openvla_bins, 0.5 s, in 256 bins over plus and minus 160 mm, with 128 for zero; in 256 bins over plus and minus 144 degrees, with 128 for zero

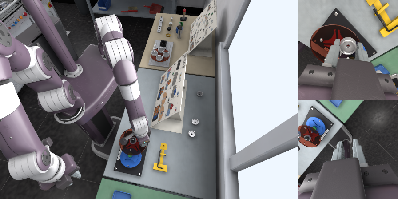R -261 265 561, 4 55 83, -76 56 -34, 23. L -36 211 849, 2 54 84, 39 77 -51, 39. Base. Camera 1737, -3 -55 -84

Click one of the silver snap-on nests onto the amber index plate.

128 128 128 128 128 128 63 128 139 144 128 128 128 79 128 128 128
